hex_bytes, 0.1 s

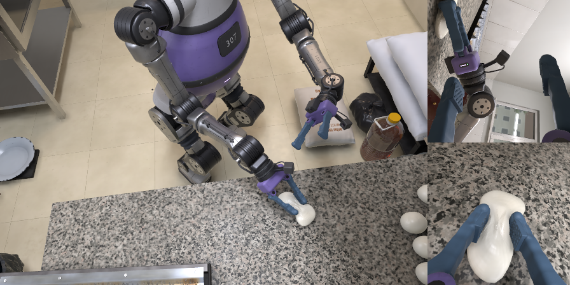R 148 941 387, 62 53 -58, -68 0 -74, 24. L 191 830 536, -46 -2 -89, 50 -83 -25, 97. Camera 960, -8 83 54, 100 9 0

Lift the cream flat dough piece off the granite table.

8358037DE82F8077E1C4480080080080080080007B
